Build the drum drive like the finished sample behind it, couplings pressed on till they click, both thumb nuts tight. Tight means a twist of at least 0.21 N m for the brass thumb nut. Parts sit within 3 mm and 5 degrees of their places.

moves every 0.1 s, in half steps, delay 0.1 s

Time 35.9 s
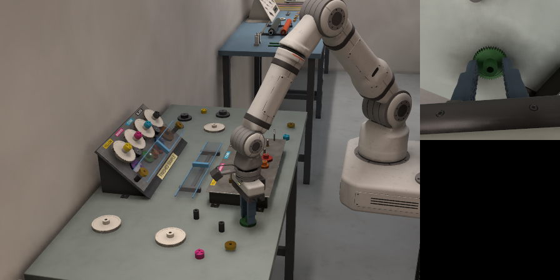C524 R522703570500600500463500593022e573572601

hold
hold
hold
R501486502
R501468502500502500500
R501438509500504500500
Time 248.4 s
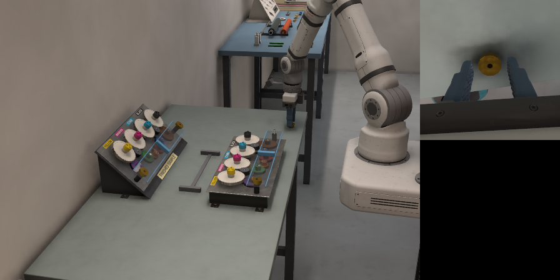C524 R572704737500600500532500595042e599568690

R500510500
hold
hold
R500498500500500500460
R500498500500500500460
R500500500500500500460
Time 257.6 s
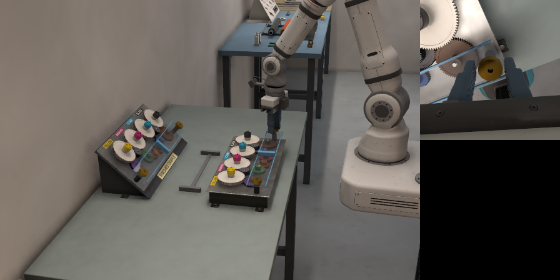C524 R550685681500600500537500593035e600552653

R500498500500394500500
R501498502500392500500
R501500502500392500500
R500500500500394500500
R500500500500394500500
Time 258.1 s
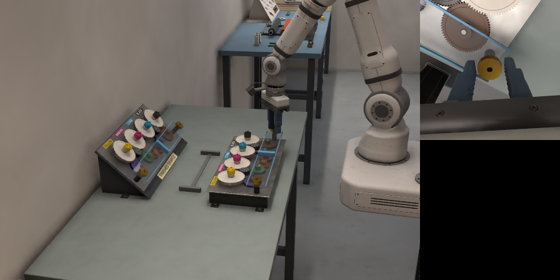C524 R550685681500600500436500577035e600552653

R500500500500392500500
R500500500500392500500
R500498500500394500500
R500498500500394500500
R500500500500394500500
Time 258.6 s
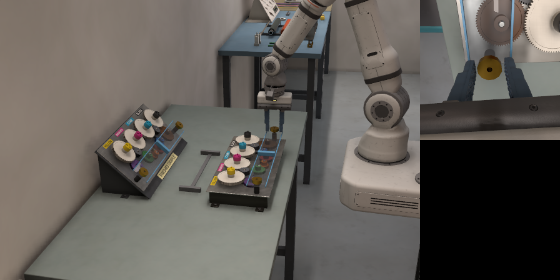C524 R550685681500600500400500499035e600552653

R500500500500396500500
R500500500500428500500
R502500499500470500500
hold
R500500500500500500465
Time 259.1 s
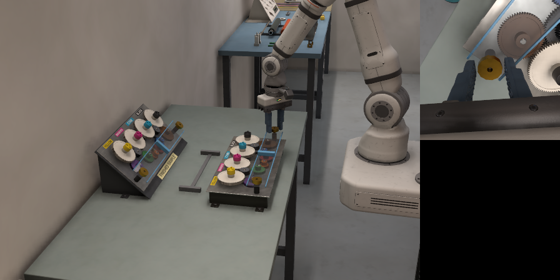C524 R550685681501600500414501449035e600552653

hold
hold
hold
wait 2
R500498500500502500500
R500498500500534500500
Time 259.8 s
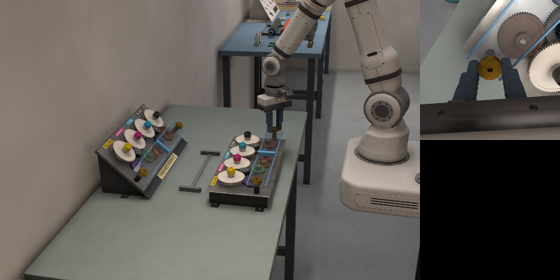C524 R550685681501600500414501450027e600552653

R500498500500576500500
R500498500500600500500
R500498500500606500500
R500498500500608500500
R500498500500606500500
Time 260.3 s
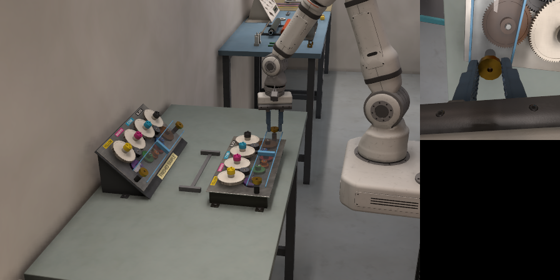C524 R550685681500600499402500522027e600552653

R500498500500606500500
R500498500500606500500
R500498500502606499500
R500498500502606499500
R500498500500606500500
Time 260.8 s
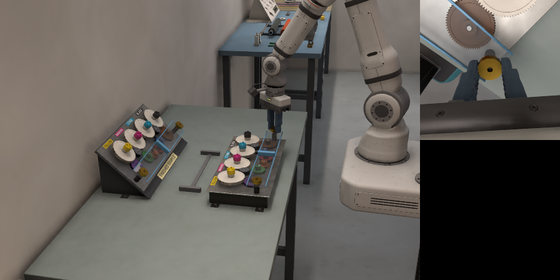C524 R550685681500600500463500593027e600552653

R500498500500606500500
R500498500500606500500
R500498500500606500500
R500498500500606500500
R500498500500606500500
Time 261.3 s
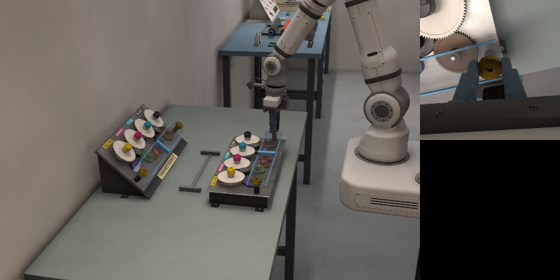C524 R550685681499600500564500577027e601552653

R500498500500608500500
R500498500500608500500
R500498500500606500500
R500498500500606500500
R500498500499606498500
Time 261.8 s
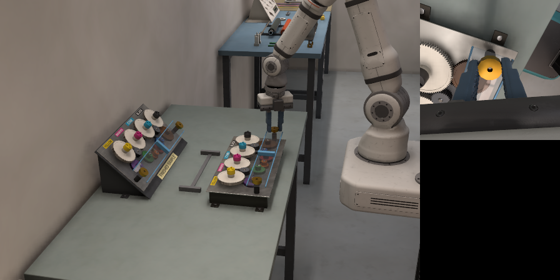C524 R550685681499600500600501500027e601552653

R500498500499606498500
R500498500500606500500
R500498500500606500500
R500498500499606498500
R500498500500606500500
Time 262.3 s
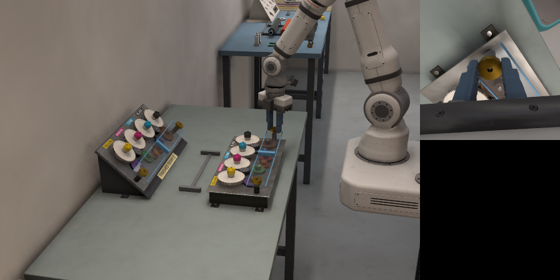C524 R550685681500600500556500417027e600552653

R500498500500606500500
R500498500500604500500
R500498500500572500500
R500498500500530500500
hold
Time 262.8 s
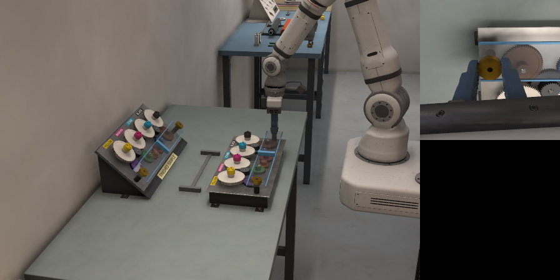C524 R550685681500600500479500402027e600552653

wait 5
R500496500
hold
hold
R500496500500500500510
R500496500500500500509
hold
hold
hold
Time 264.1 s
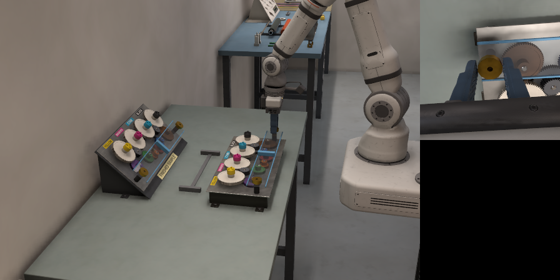C524 R550685681500600501479501402036e601552653

hold
R500500500499484498500
R500500500500444500500
R500500500500410500500
R502500499500396500500
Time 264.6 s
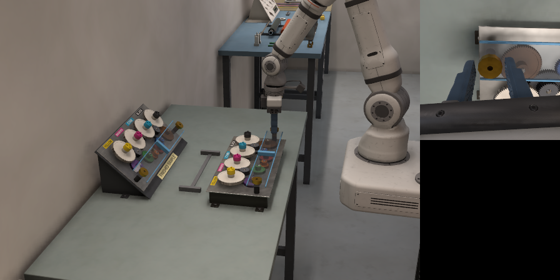C524 R550685681500600501515500401036e600552653

R500500500500394500500
R500500500500392500500
R500500500500392500500
R500500500500394500500
R500500500499394498500
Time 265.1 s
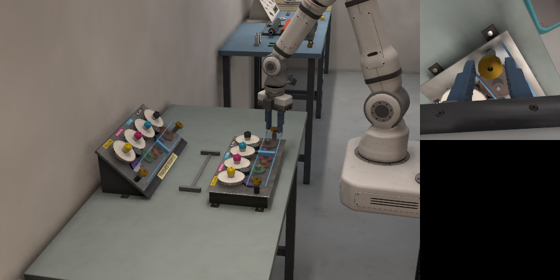C524 R550685681500600501586501449036e601552653

R500500500499392498500
R500500500500392500500
R501498502498394501500
R501498502500394500500
R500500500500394500500
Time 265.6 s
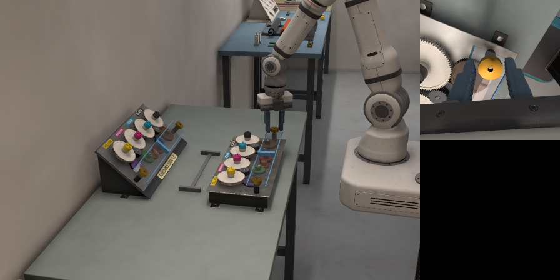C524 R550685681500600500590500543036e601552653

R499500498500392500500
R500500500500392500500
R500500500500394500500
R502500499500394500500
R500500500500394500500
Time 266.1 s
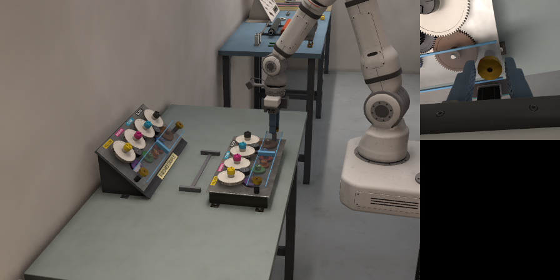C524 R550685681500600500515500599036e601552653

R500500500500392500500
R500500500500392500500
R500498500500394500500
R500498500500394500500
R500500500500392500500
